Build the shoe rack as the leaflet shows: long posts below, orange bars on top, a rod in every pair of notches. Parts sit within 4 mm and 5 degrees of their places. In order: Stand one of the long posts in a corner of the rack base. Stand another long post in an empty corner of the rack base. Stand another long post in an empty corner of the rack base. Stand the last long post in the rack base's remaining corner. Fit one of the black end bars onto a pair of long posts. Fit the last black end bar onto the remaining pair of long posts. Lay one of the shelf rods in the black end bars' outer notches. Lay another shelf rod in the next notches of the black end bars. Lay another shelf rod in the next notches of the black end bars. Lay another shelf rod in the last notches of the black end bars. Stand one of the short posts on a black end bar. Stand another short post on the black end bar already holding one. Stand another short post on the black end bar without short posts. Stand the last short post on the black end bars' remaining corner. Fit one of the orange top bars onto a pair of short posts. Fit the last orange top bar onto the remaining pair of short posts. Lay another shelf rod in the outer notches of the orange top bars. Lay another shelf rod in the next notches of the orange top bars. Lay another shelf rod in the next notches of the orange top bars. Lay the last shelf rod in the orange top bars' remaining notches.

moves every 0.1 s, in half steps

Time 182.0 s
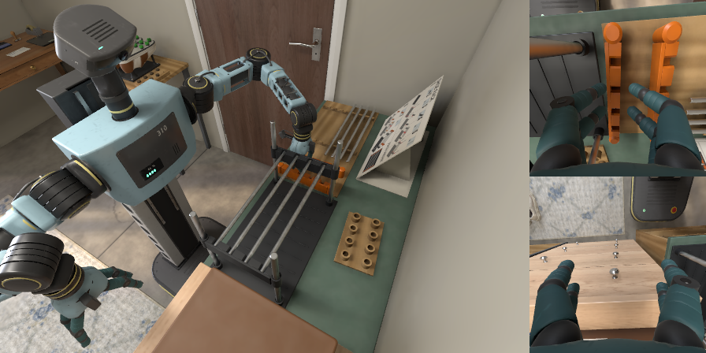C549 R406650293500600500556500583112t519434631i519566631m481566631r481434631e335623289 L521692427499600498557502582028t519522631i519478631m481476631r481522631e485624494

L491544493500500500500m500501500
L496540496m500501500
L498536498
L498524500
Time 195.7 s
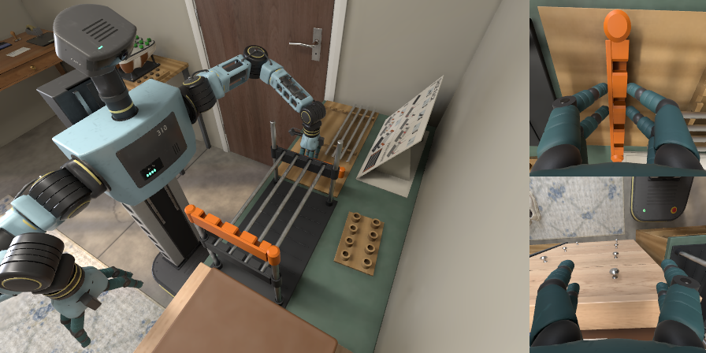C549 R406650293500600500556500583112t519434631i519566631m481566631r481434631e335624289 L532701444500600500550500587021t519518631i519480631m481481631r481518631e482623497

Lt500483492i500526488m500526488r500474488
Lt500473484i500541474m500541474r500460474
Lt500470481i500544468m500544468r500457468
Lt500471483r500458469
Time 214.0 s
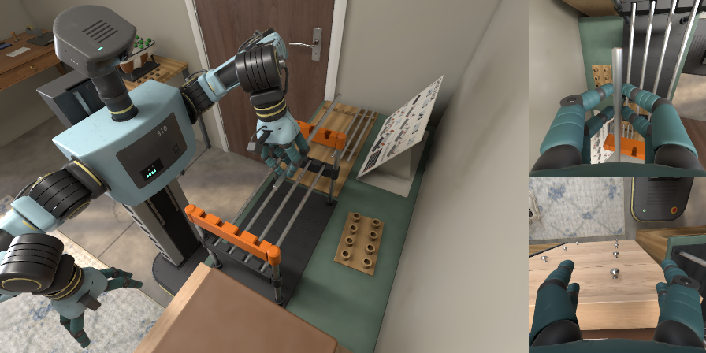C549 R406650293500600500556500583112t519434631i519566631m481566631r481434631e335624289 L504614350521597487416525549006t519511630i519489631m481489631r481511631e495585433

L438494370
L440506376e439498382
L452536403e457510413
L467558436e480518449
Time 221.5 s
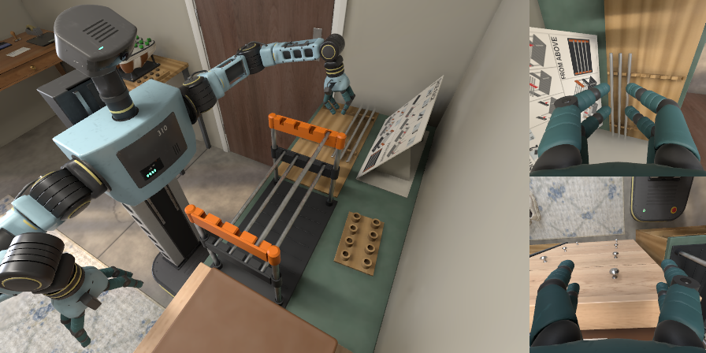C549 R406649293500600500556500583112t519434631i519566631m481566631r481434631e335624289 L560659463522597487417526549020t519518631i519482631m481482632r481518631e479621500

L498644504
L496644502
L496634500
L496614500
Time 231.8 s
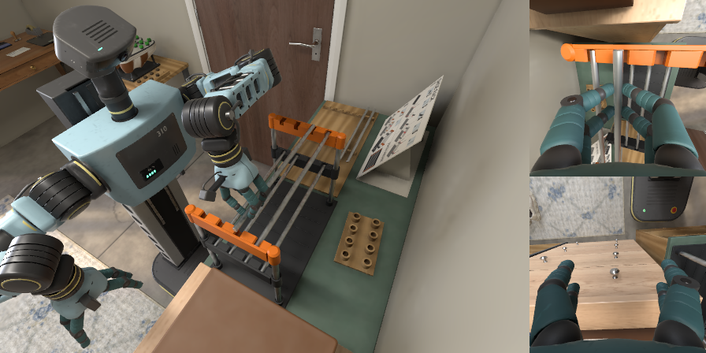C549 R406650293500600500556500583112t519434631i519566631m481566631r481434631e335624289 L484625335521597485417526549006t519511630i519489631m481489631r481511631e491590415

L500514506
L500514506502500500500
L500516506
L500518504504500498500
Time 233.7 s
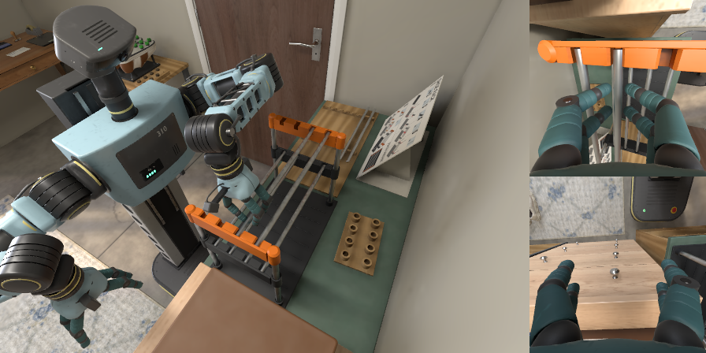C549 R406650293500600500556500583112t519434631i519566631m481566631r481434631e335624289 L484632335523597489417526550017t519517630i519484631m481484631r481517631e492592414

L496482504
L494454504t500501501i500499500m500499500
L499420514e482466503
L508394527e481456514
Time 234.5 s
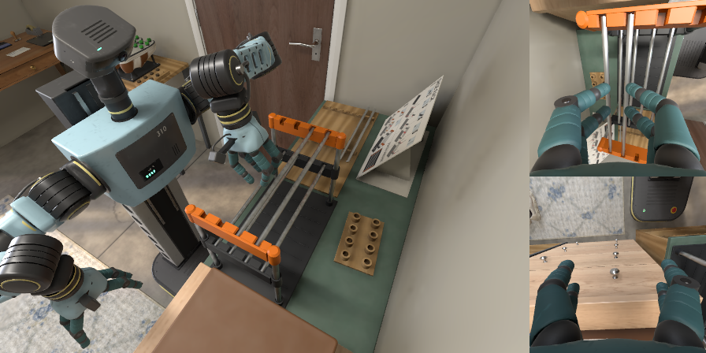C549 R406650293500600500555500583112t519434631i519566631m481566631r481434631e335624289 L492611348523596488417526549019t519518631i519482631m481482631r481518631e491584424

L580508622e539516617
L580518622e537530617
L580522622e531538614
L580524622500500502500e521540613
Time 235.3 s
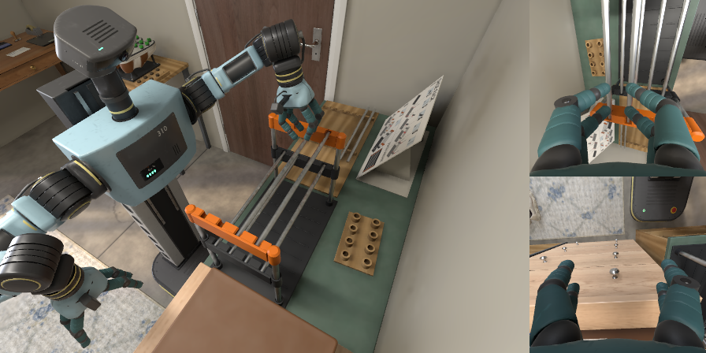C549 R406650293500600500556500583112t519434631i519566631m481566631r481434631e335624289 L518617388522597486417526550019t519518631i519482631m481482631r481518631e499595462

L580524622
L580522622e478540584
L580524622
L578524622
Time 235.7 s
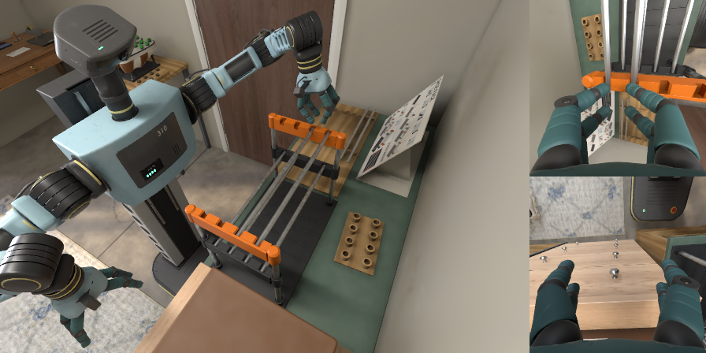C549 R406650293500600500555500583112t519434631i519566631m481566631r481434631e335624289 L530620405522597486417526550019t519518631i519482631m481482631r481518631e496602476

L580524622
L580524622
L580524622
L578526622
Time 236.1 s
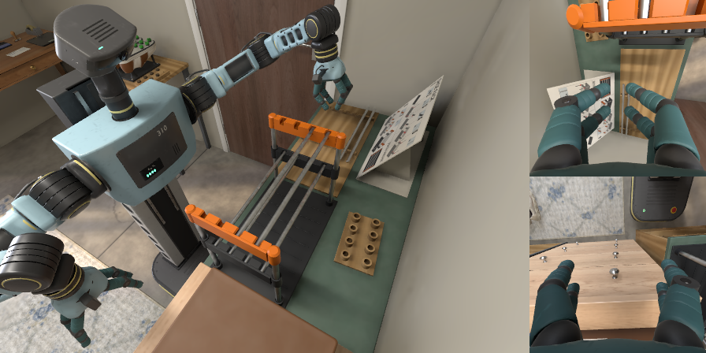C549 R406650293500600500556500583112t519434631i519566631m481566631r481434631e335624289 L545624427522597486417526550019t519518631i519482631m481482631r481518631e492609485

L578532620
L575542617
L571558611
L566576601
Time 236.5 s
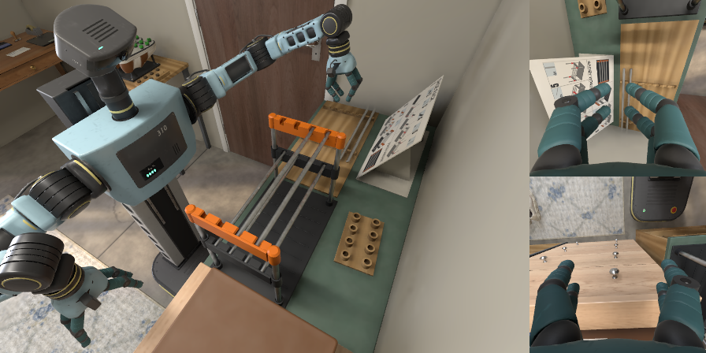C549 R406650293500600500556500583112t519434631i519566631m481566631r481434631e335624289 L558632446522597487417526550019t519518631i519482631m481482631r481518631e489613490

L557596588
L546614573500500500500
L532626554
L521636536
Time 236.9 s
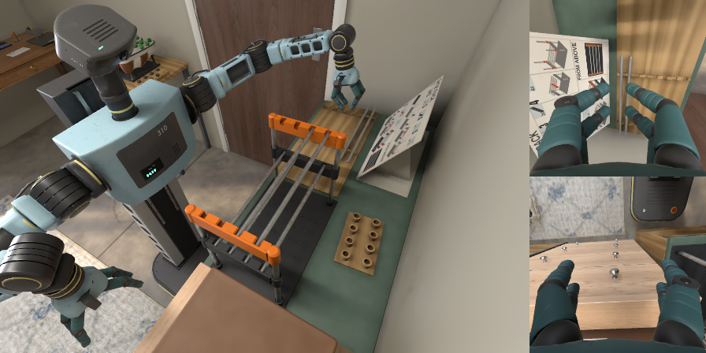C549 R406649293500600500556500583112t519434631i519566631m481566631r481434631e335624289 L566650457521597486417525550019t519518631i519482631m481482631r481518631e486617493

L512642521
L503644510
L498646504
L496644500
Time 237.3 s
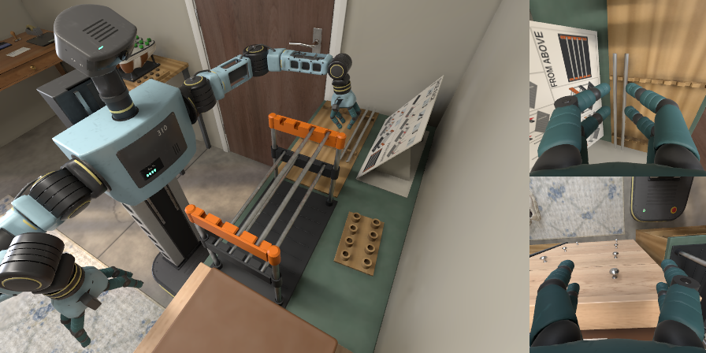C549 R406649293500600500556500583112t519434631i519566631m481566631r481434631e335624289 L567674459521597487417525550019t519518631i519482631m481482631r481518631e484621495

L496634500
L496614500500500498500
L496582500
L496546500
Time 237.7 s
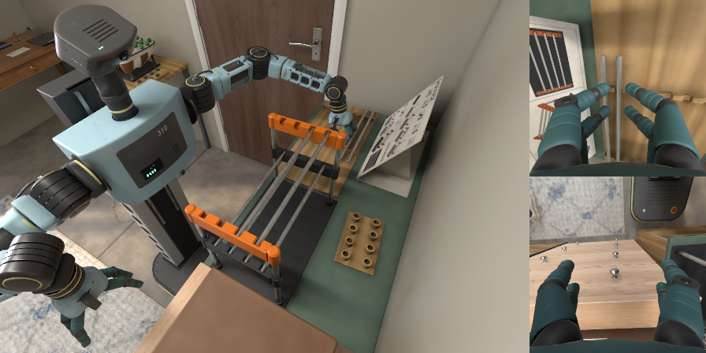C549 R406650293500600500555500583112t519434631i519566631m481566631r481434631e335624289 L567692459522597487417526549019t519518631i519482631m481482631r481518631e485623495

hold
hold
hold
L498500502
L500502502
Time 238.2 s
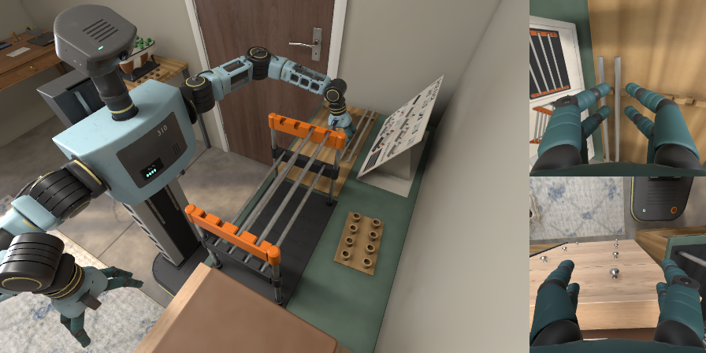C549 R406650293500600500556500583112t519434631i519566631m481566631r481434631e335624289 L567693459522597487417526550019t519518631i519482631m481482631r481518631e485623495

L507514510
L515526515
L517534515
L515536507502500500500
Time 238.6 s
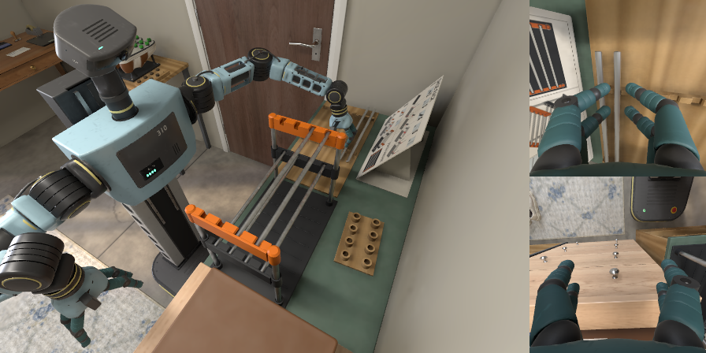C549 R406650293500600500555500583112t519434631i519566631m481566631r481434631e335624289 L568696461522597486417526549019t519518631i519482631m481482631r481518631e487624493

L510536501
L508534497
L506534498
L506530496
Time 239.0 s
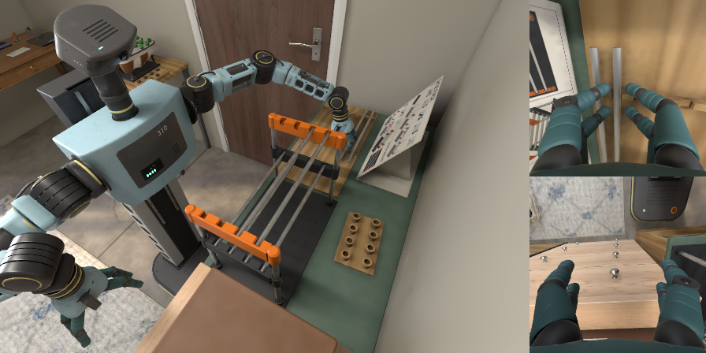C549 R406650293500600500556500583112t519434631i519566631m481566631r481434631e335624289 L571703461522597487417525550019t519518631i519482631m481482631r481518631e489625490

L502522496
L502510498
hold
hold
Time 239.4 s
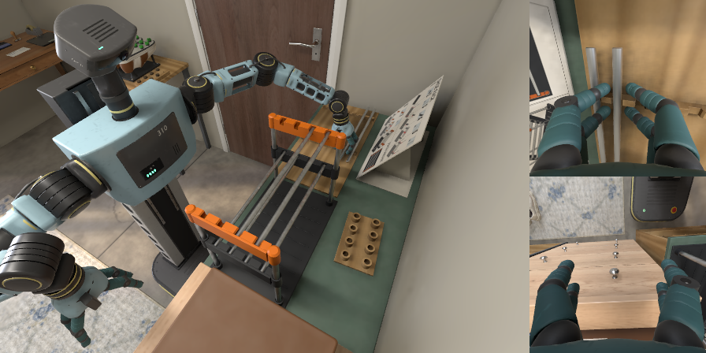C549 R406650293500600500556500583112t519434631i519566631m481566631r481434631e335624289 L571706461522597487417525550019t519518631i519482631m481482631r481518631e490626489

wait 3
L496498498
L496498496
hold
hold
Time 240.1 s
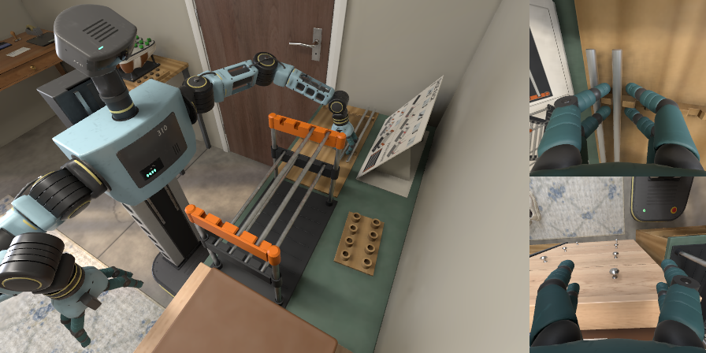C549 R406650293500600500556500583112t519434631i519566631m481566631r481434631e335624289 L571706460522597487417525550019t519518631i519482631m481482631r481518631e490626489

hold
L498496500t500494500i500505500m500505500r500495500
hold
Lt500494500m500505500
Lt500494500i500505500m500505500r500495500
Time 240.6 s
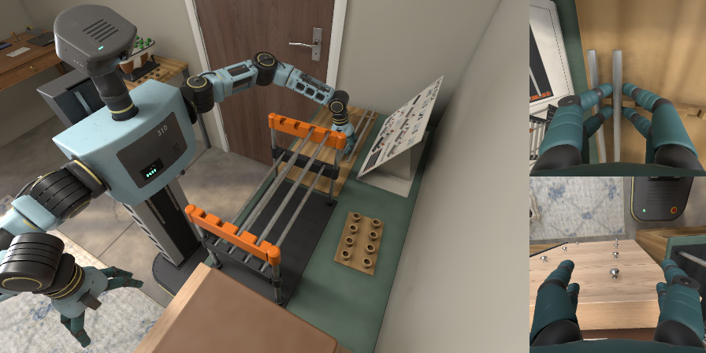C549 R406650293500600500556500583112t519434631i519566631m481566631r481434631e335624289 L571706460522597487417525550010t519513632i519486631m481486631r481514631e490626489

Lt500499500i500502500m500505500r500495500
Li500500499m500501500r500495500
Lt500494497i500507497m500507497r500495498
Lt500488495i500515494m500515493r500487494
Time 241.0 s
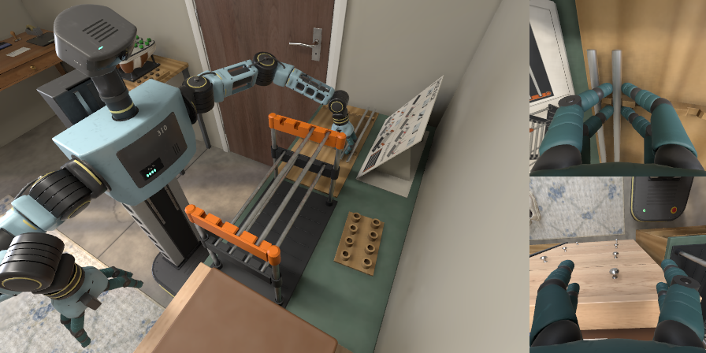C549 R406650293500600500556500583112t519434631i519566631m481566631r481434631e335624289 L571706460522597487417525550010t519512632i519486631m481486632r481512632e490626489

Lt500483492i500523489m500523488r500480489
Li500523488m500524487r500479488
L498482500i500523489m500523488r500480489
L498456500
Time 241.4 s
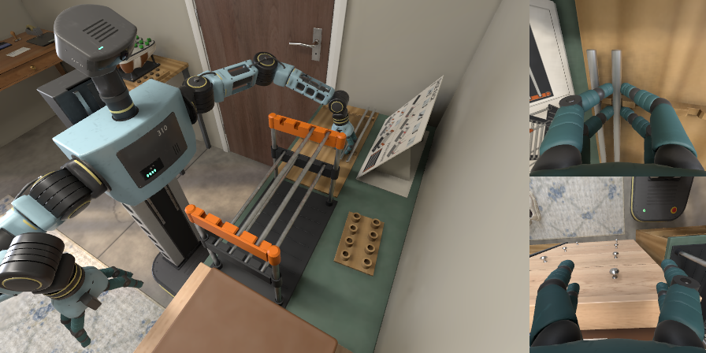C549 R406650293500600500556500583112t519434631i519566631m481566631r481434631e335624289 L571705460522597487417525550006t519510631i519488631m481488631r481510631e490626489

L498420500
L498388500
L498368502
L498356500
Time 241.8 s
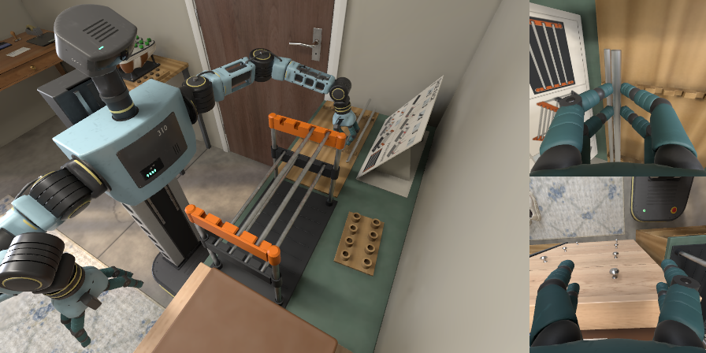C549 R406650293500600500556500583112t519434631i519566631m481566631r481434631e335624289 L571690460522597487417525550006t519510631i519488631m481488631r481510631e488623492

L496354496
L491352491
L483354483
L476356474
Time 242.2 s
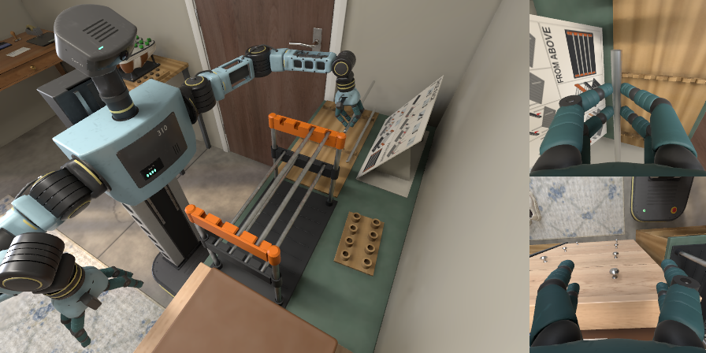C549 R406650293500600500556500583112t519434631i519566631m481566631r481434631e335624289 L570666459522597487417526550006t519509631i519488631m481488631r481510631e487620493

L467362462
L458368449
L447378438e509474485
L438388427500500500500
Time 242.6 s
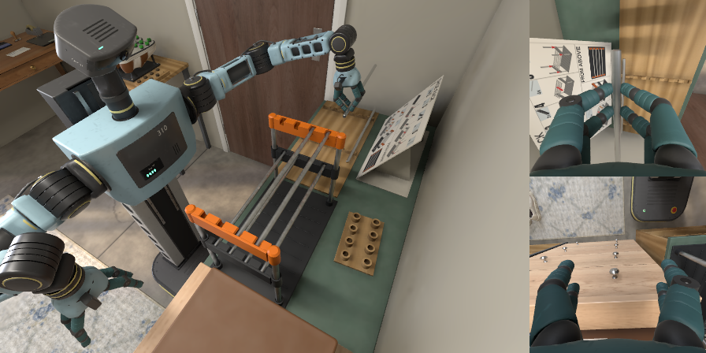C549 R406650293500600500556500583112t519434631i519566631m481566631r481434631e335624289 L564644452522597487417526550006t519509631i519487631m481488631r481510631e488617492

L429402415
L420416406
L416430400
L412444395
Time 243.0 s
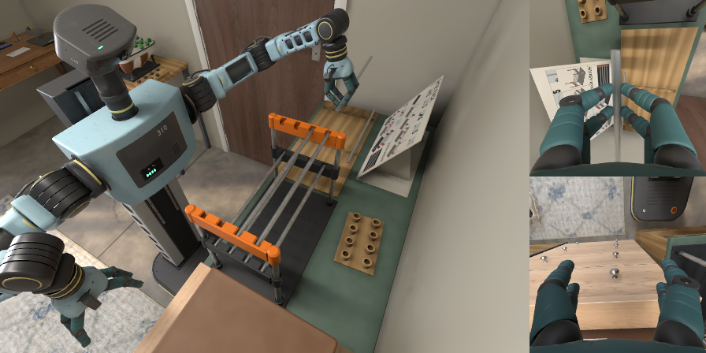C549 R406650293500600500556500583112t519434631i519566631m481566631r481434631e335624289 L552629437523597487417526549006t519509631i519487631m481488631r481510631e490613489

L409456391
L407466389e521472464
L405472389
L405476389
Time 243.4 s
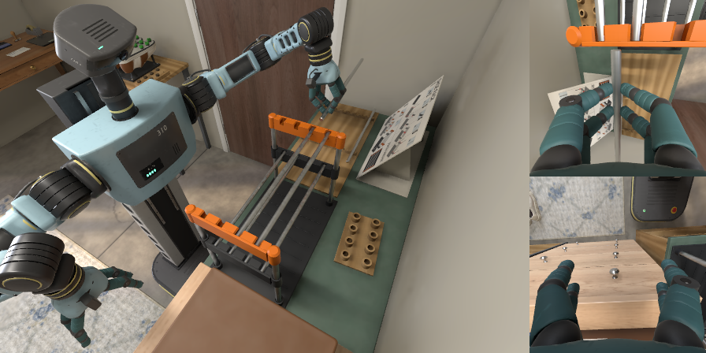C549 R406650293500600500556500583112t519434631i519566631m481566631r481434631e335624289 L537623419523597487417526549006t519509631i519487631m481488631r481510631e493609483

L405478387498500502500
L405478387
L405478387t500486494m500523488r500480489
L405478387e522456416
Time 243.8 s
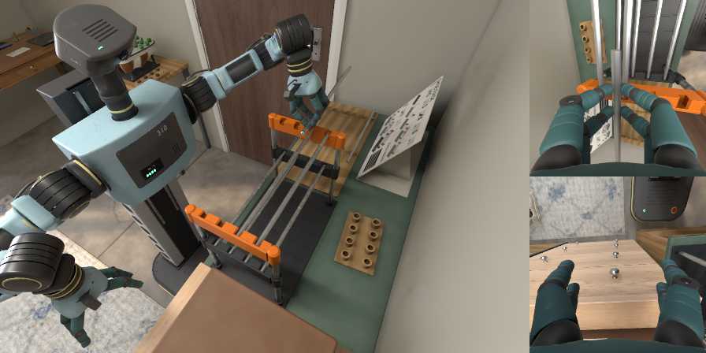C549 R406650293500600500556500583112t519434631i519566631m481566631r481434631e335624289 L522619400522597487417526549006t519509631i519487631m481488631r481510631e498604473

L403478387e513446413
L403478389e503436409
L403478389e497438404
L405478389
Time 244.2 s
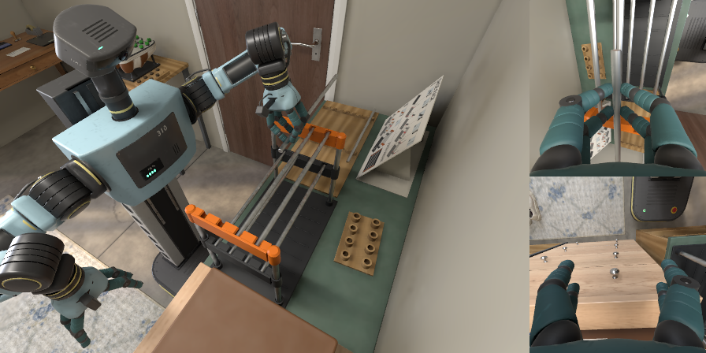C549 R406650293500600500556500583112t519434631i519566631m481566631r481434631e335624289 L507616381522597487417526549006t519509631i519487631m481488631r481510630e500594458

L405478389
L405478387498500500500
L405478389
L405478389e459460383
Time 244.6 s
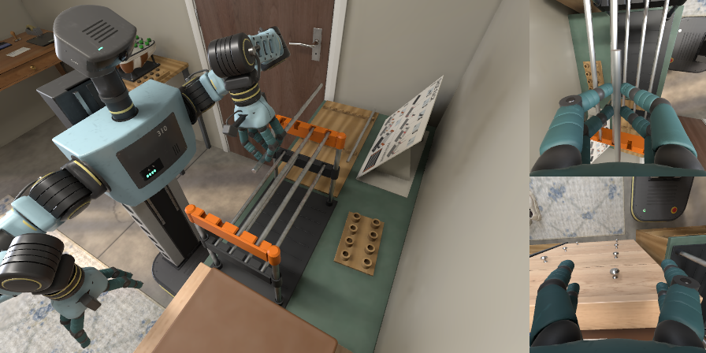C549 R406650293500600500556500583112t519434631i519566631m481566631r481434631e335624289 L494613365522597487417525549006t519509631i519487631m481488631r481510630e497587439

L405490391e451466387
L410510395e450478394
L423540412
L447568440
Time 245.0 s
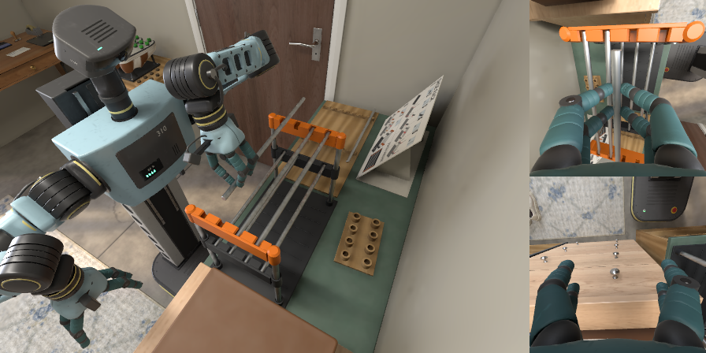C549 R405650293500600500556500583112t519434631i519566631m481566631r481434631e335624289 L478612346522597487417526549006t519509631i519487631m481488631r481510630e489582421

L469570468
L487548489
hold
hold
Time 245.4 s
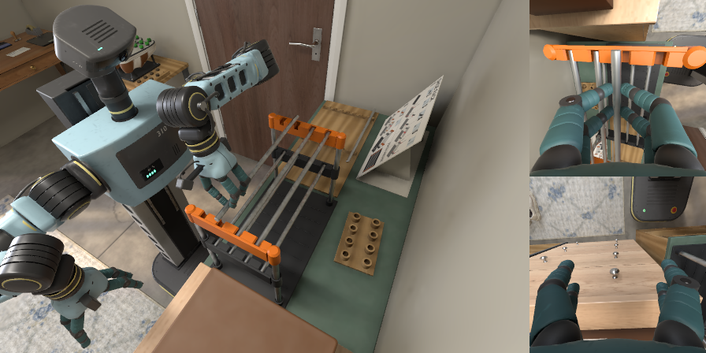C549 R406650293500600500556500583112t519434631i519566631m481566631r481434631e335624289 L473622340522597487417526549006t519509631i519487631m481488631r481510630e489585417

hold
hold
hold
hold
L500500506
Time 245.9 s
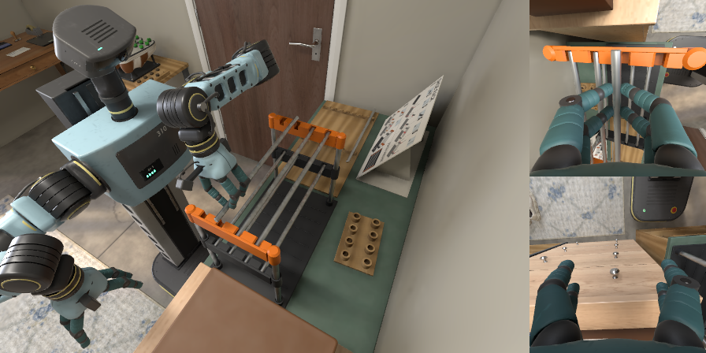C549 R406650293500600500556500583112t519434631i519566631m481566631r481434631e335624289 L473622340522597486417526549006t519509631i519487631m481488631r481510630e489586417

L500500506
hold
hold
hold
L498506506
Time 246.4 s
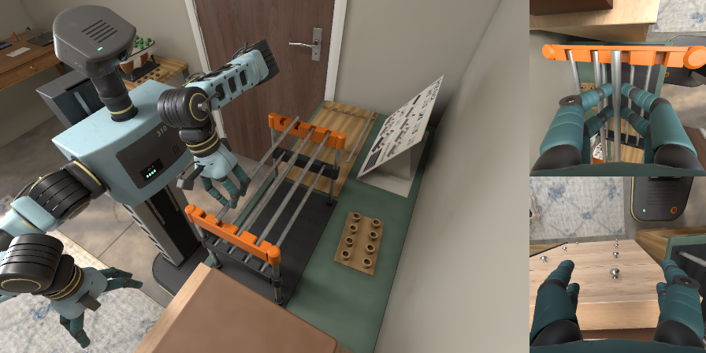C549 R406650293500600500556500583112t519434631i519566631m481566631r481434631e335624289 L473622340522597486417526549006t519509631i519487631m481488631r481510630e490586417

L497514508498502502500
L497518508
L498518506
L500516506
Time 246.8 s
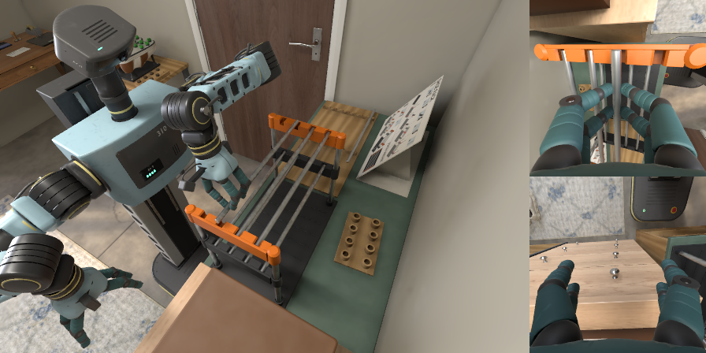C549 R406650293500600500556500583112t519434631i519566631m481566631r481434631e335624289 L473625341521597485417526549006t519509631i519487631m481488631r481510630e491587418

L502514506502500500500
L502514506502500498500t499487494i500524488m500524487
L500516506504500498500
L498518504504500498500
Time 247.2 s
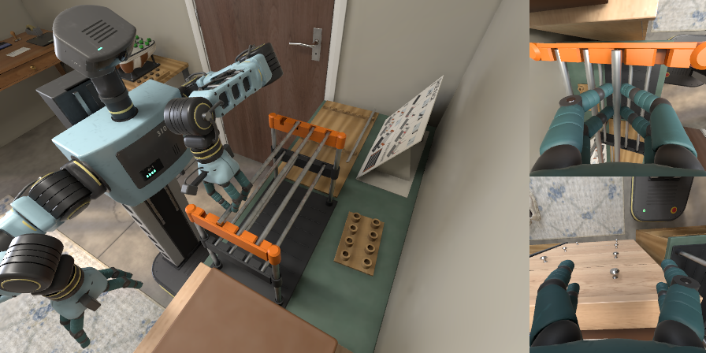C549 R406650293500600500556500583112t519434631i519566631m481566631r481434631e335624289 L474628341521597486417526550006t518510631i519488631m481488631r481510630e492588418

L498520502504500498500
L498520502504500498500
L500518502504500498500
hold
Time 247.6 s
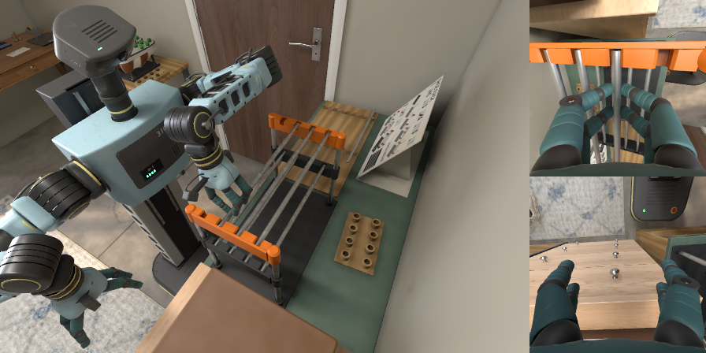C549 R406650293500600500556500583112t519434631i519566631m481566631r481434631e335624289 L473631341523597488417525550006t518510631i519488631m481488631r481510630e492589417

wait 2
Lt500493497i500512495m500513494r500489495
Lt500501500i500501500m500501500r500501500
Lt500502500i500498500m500498500r500502500
Lt500504500i500496500m500496500r500504500
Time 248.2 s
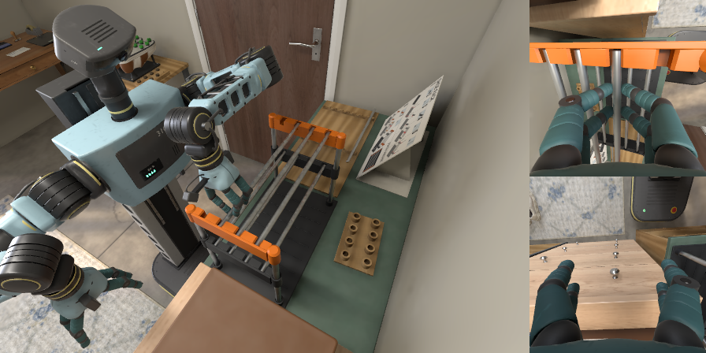C549 R406650293500600500556500583112t519434631i519566631m481566631r481434631e335624289 L473631341523597489417525550009t518511631i519486631m481487632r481512631e492589417

Lt500507500i500494500m500494500r500506500
Li500494500r500506500
Li500498500m500498500r500504500
Lt500501500
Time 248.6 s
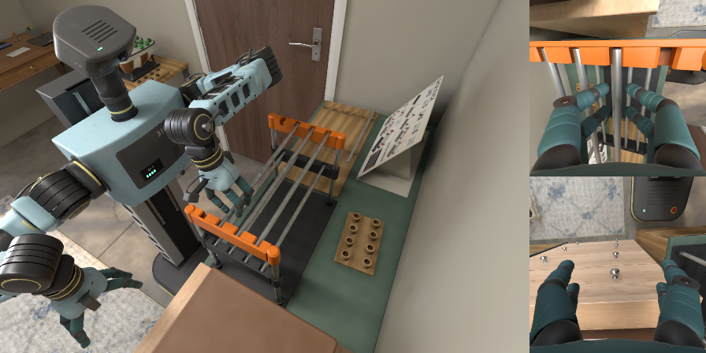C549 R406650293500600500556500583112t519434631i519566631m481566631r481434631e335624289 L474632341523597489417525550021t518518631i519481631m481482632r481518631e492589417

L496482504
L494454506i500501500e486476503
L499420514
L512392525
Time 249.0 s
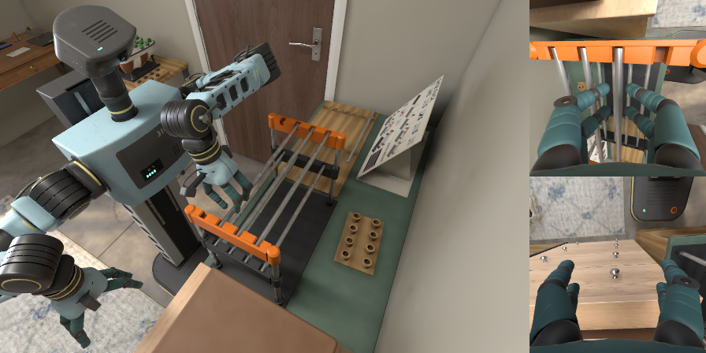C549 R406650293500600500556500583112t519434631i519566631m481566631r481434631e335624289 L473626342523597489417525550020t518518631i519482631m481482631r481518631e490586417

L536394547
L560416572e506466574
L582452594e522482599
L590484605e533502612
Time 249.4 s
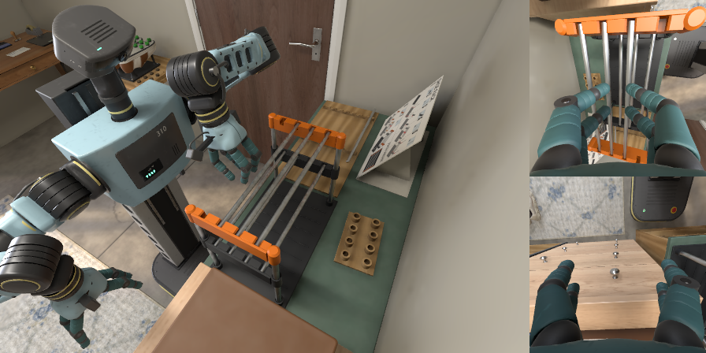C549 R406650293500600500556500583112t519434631i519566631m481566631r481434631e335624289 L481611351523597488417525550020t518518631i519482631m481482631r481518631e491581428

L595506611500500500500e539526613
L595518611e535538612
L597522611e529544610
L595524611e520546607
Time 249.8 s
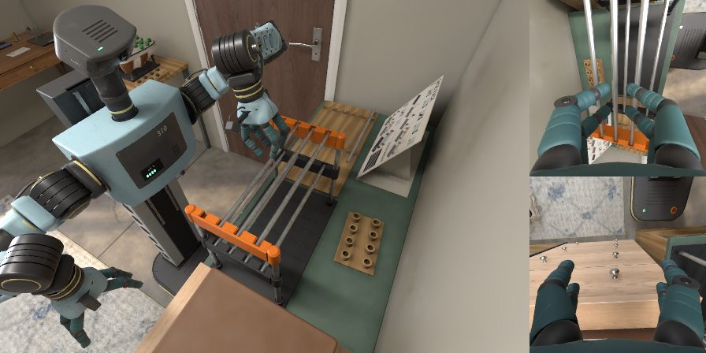C549 R406650293500600500555500583112t519434631i519566631m481566631r481434631e335624289 L497613369523597487418526550020t518518631i519482631m481482631r481518631e497586447

L595522611e512548603
L595522613500498500500e504550600
L595524613e495548595
L597524611
